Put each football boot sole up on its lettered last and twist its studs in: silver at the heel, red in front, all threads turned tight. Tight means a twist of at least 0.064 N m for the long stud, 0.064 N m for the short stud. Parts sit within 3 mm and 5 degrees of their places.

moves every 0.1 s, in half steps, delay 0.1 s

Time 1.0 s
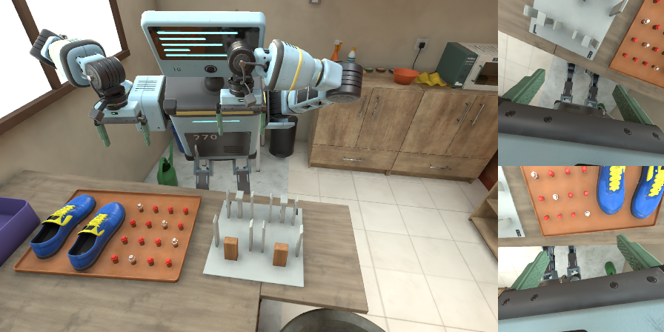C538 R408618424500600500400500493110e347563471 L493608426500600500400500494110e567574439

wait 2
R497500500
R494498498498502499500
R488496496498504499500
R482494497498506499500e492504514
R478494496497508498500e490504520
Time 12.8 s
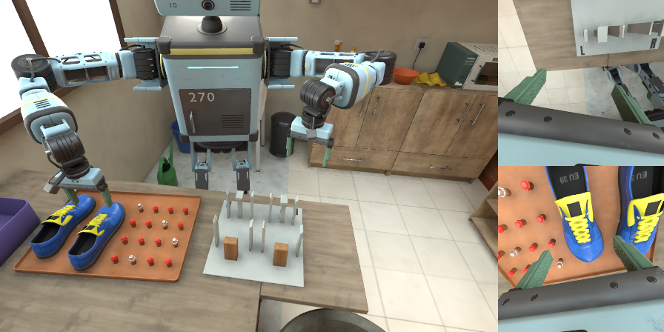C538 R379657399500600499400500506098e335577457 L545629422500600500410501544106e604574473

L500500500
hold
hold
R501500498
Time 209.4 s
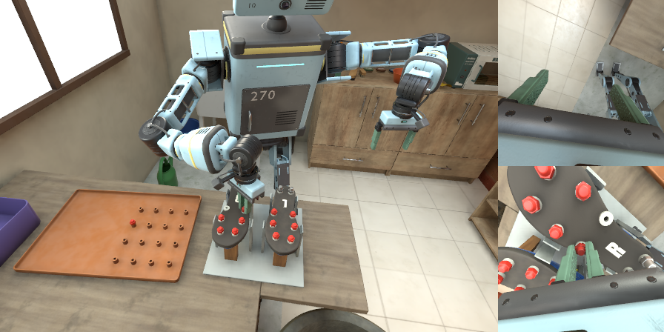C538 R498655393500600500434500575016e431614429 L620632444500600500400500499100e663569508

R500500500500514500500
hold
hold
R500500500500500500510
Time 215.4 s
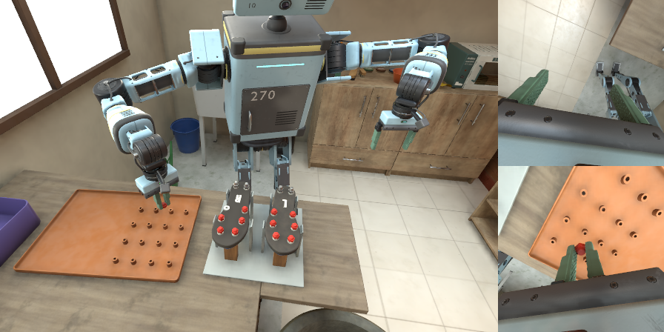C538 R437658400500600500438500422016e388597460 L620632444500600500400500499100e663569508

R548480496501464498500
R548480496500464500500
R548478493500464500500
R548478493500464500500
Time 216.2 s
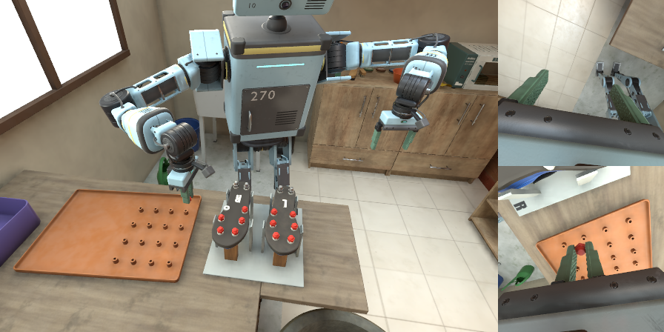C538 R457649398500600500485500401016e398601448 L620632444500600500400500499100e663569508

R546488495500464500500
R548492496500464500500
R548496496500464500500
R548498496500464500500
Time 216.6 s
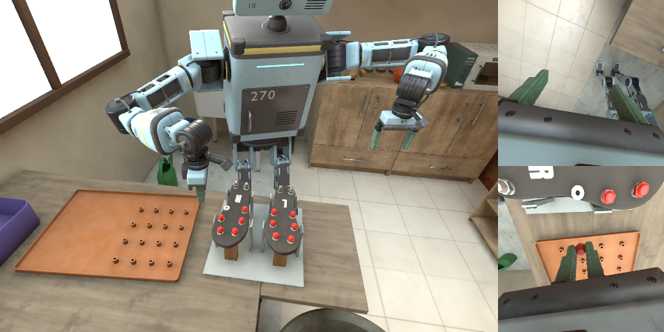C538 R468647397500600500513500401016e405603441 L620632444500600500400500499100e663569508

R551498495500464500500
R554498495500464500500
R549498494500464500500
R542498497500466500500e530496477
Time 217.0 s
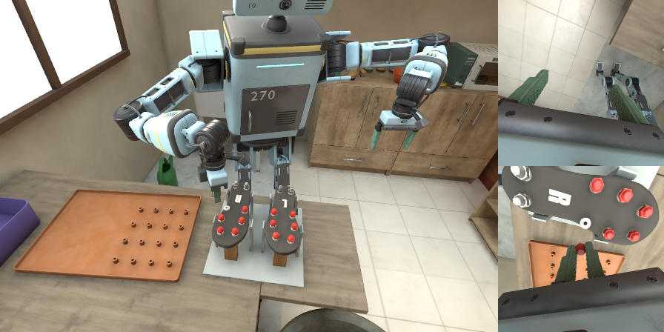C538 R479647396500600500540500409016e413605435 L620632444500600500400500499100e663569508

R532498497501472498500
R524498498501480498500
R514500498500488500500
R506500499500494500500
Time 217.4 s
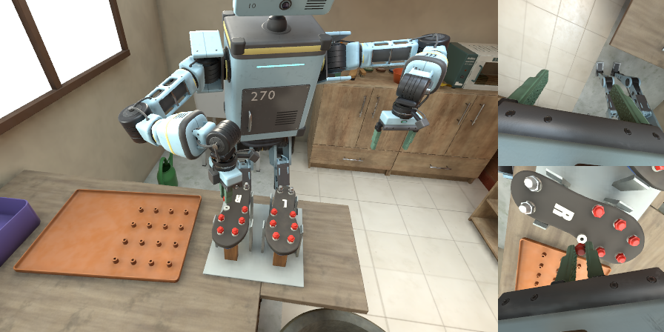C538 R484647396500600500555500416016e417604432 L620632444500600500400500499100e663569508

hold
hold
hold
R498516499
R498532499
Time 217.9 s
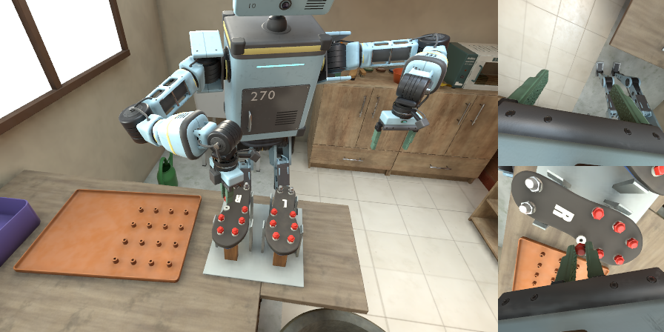C538 R484647396500600500556500417016e417604432 L620632444500600500400500499100e663569508

R497532500
R498522499
R498518499
R500518500499504502500
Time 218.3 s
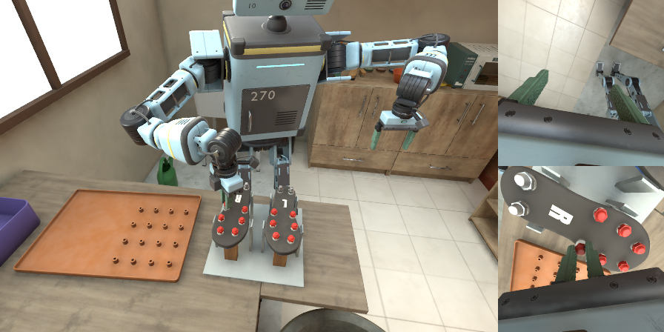C538 R484653396500600500556500417016e417607433 L620632444500600500400500499100e663569508

R502512501499530502500
R502504501500562500500
R502504501498586499500
R502504501498600499500
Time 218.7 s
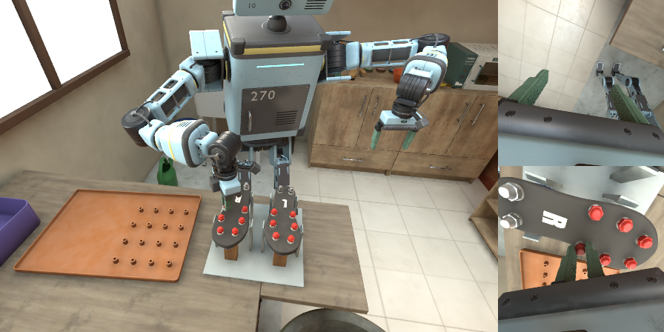C538 R484655396500600500526500404016e417609434 L620632444500600500400500499100e663569508

R502502501500606500500
R500502500500608500500e504508501
R501502498500608500500
R501502498499608502500
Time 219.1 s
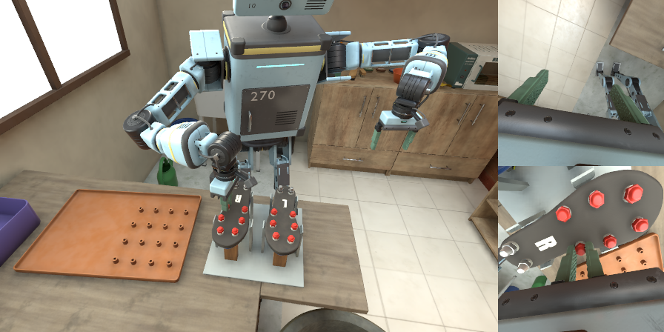C538 R484655396500600500449500414016e418611434 L620632444500600500400500499100e663569508

R501500498497608500500
R501500498497608500500
R501500498497606500500
R500500500497606500500e500506503
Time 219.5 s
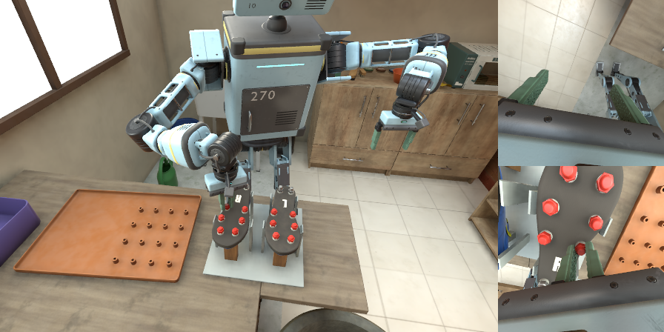C538 R484655395499600500401499489016e420615435 L620632444500600500400500499100e663569508

R498500499497600500500e494490498
R498500499497592500500
R498500499497580500500
R500500500497566500500e502504501
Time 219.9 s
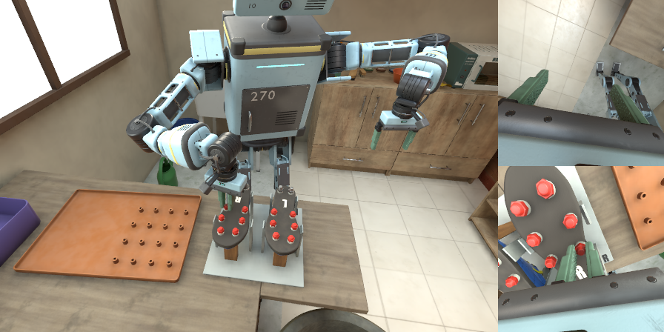C538 R484655395500600500414500550016e420615435 L620632444500600500400500499100e663569508

R500500500499552502500e497490498
R500500500500538500500e495484496
R500500500498520499500
R500500500498508499500
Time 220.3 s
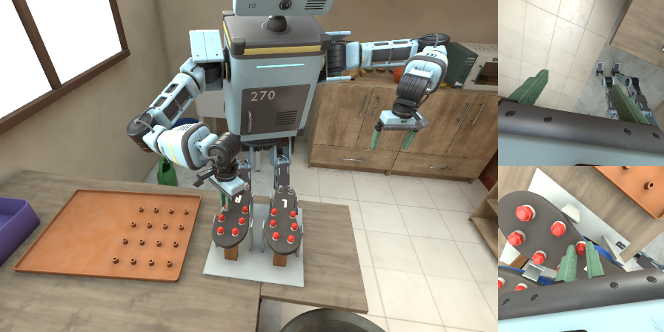C538 R484655395500600500436500577016e419613435 L620632444500600500400500499100e663569508

hold
hold
R501500498499510502500
R500500500499518502500
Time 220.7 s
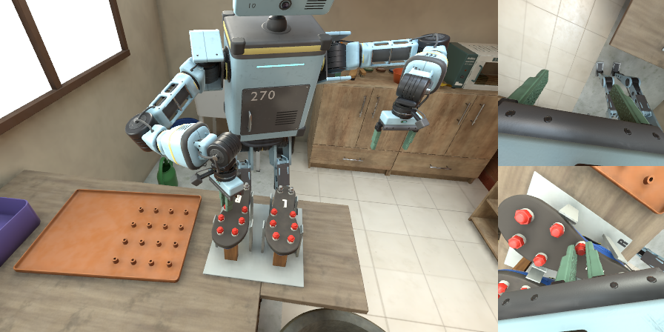C538 R484655395500600500440500580016e419614435 L620632444500600500400500499100e663569508

R500500500500514500500
hold
hold
hold
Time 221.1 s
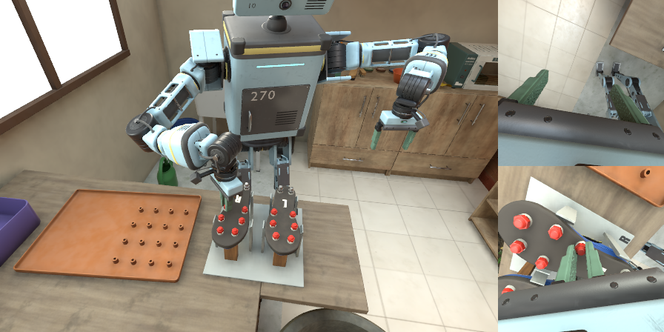C538 R484655395500600500444500583016e419614435 L620632444500600500400500499100e663569508

hold
R501498498500498500500
R501498498500494500500
R498500499
hold
R500502500
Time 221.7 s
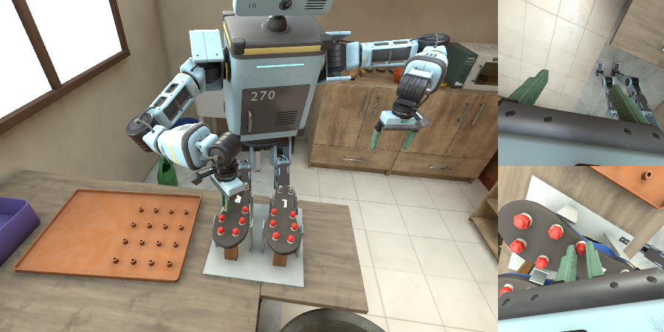C538 R484655395500600500442500582016e419614435 L620632444500600500400500499100e663569508

hold
hold
R500500500500500500510
R500500500500500500509
hold
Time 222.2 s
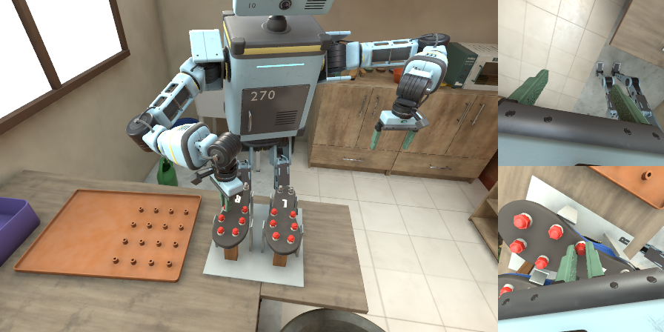C538 R484655395500600500442500582025e419614435 L620632444500600500400500499100e663569508

hold
R500486500
R499458502e493466490
R498434513e482438487
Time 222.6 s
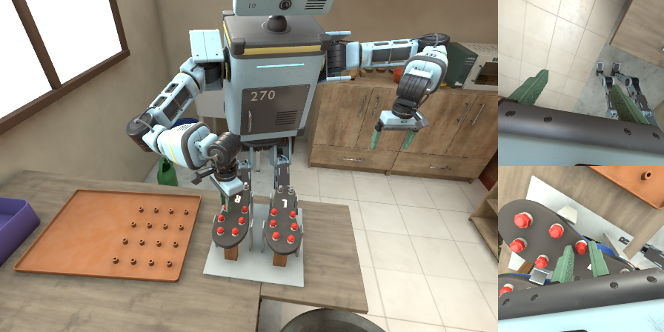C538 R484653395500600500442500582025e418611434 L620632444500600500400500499100e663569508

R494424535e472434494
R489424552e466436502
R486428562e466446509
R486438559e469452512
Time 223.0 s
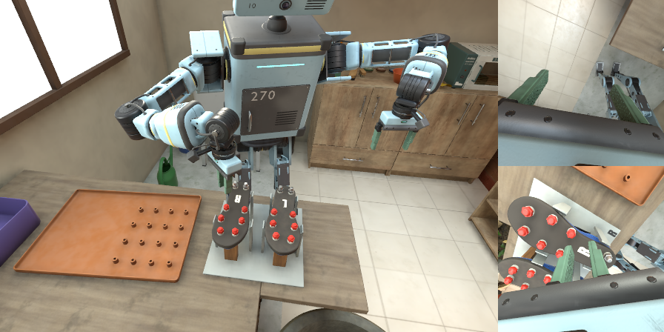C538 R482636404500600500442500582025e412597434 L620632444500600500400500499100e663569508

R489454549e476460512
R495472531
R498486513
hold
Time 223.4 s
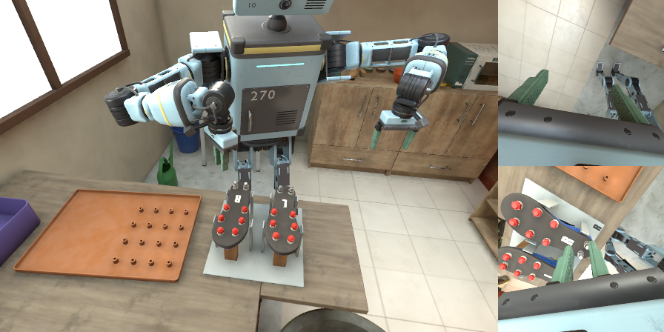C538 R480628413499600500442500582025e409591435 L620632444500600500400500499100e663568508

hold
hold
hold
hold
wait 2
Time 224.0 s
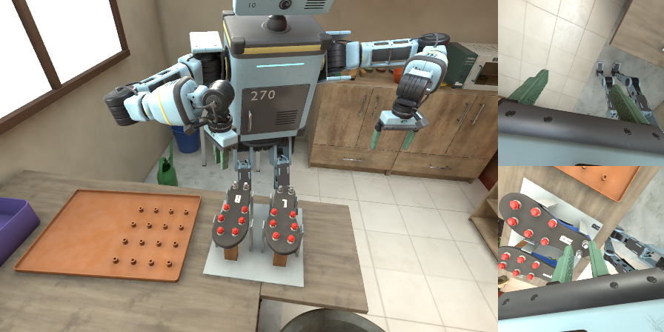C538 R480628413499600500442499582025e409591435 L620632444500600500400500499100e663568508

hold
hold
hold
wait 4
R500500500498500499500
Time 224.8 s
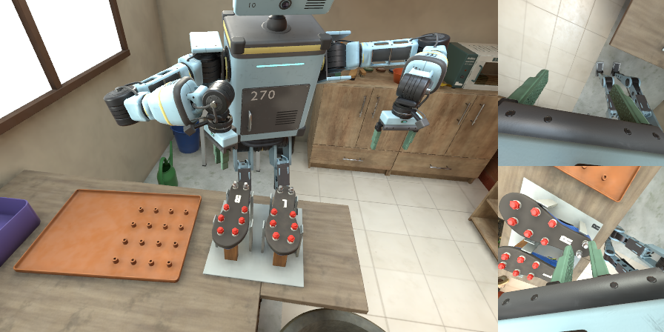C538 R480628413499600500442499582025e409591435 L620632444500600500400500499100e663568508

done
